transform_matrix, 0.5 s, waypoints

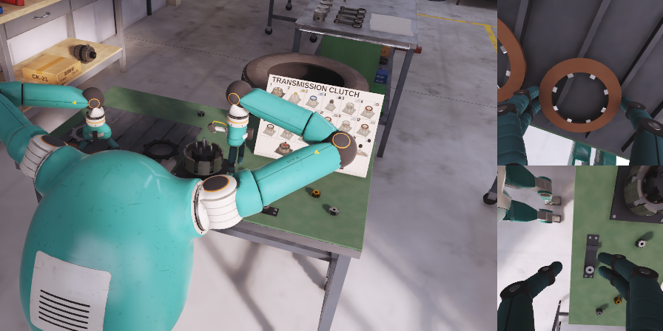R 350 -183 170, 1 0 -100, 99 13 1, 52, tips 0 -35 145, 12 34 146, -12 35 147. L 412 319 15, 0 0 -100, 39 -92 0, 116, tips 0 67 145, 12 -66 146, -12 -65 146. Base. Camera -718 -490 945, 80 20 -57, 29 -95 8
right matrix: -0.134 0.991 0.009 0.350 0.991 0.134 0.000 -0.183 -0.001 0.009 -1.000 0.170; gripper: 0.052; thumb: 0.000 -0.035 0.145; index: 0.012 0.034 0.146; middle: -0.012 0.035 0.147
left matrix: 0.919 0.394 0.001 0.412 0.394 -0.919 0.000 0.319 0.001 0.000 -1.000 0.015; gripper: 0.116; thumb: 0.000 0.067 0.145; index: 0.012 -0.066 0.146; middle: -0.012 -0.065 0.146
base: 0.000 0.000 0.000

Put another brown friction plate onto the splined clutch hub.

right matrix: -0.134 0.991 0.009 0.351 0.991 0.134 0.000 -0.182 -0.001 0.009 -1.000 0.170; index: 0.012 0.035 0.146
left matrix: 0.919 0.393 0.006 0.412 0.393 -0.919 -0.010 0.319 0.002 0.012 -1.000 0.017; gripper: 0.096; thumb: 0.000 0.052 0.149; index: 0.012 -0.050 0.148; middle: -0.012 -0.050 0.148
